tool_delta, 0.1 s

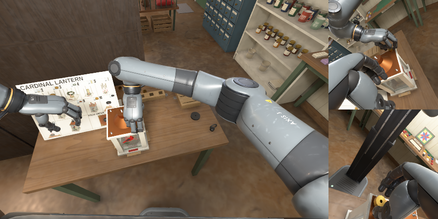R -99 525 325, 0 100 0, -3 0 -100, 30, tips 17 23 124, 26 70 124, 6 70 124, -13 40 67. L -324 431 266, -1 100 -1, -87 -1 -48, 45, tips 17 -16 123, 26 -77 125, 6 -77 125, -13 -40 66. Base. Head 1 53. Camera 1599, 0 80 60, 100 0 0

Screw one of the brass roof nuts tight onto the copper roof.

R499500506500500500490t500506500i500496500m500495500r500500500 L500501500t500500500i500500500m500500500r500500500 B500500500
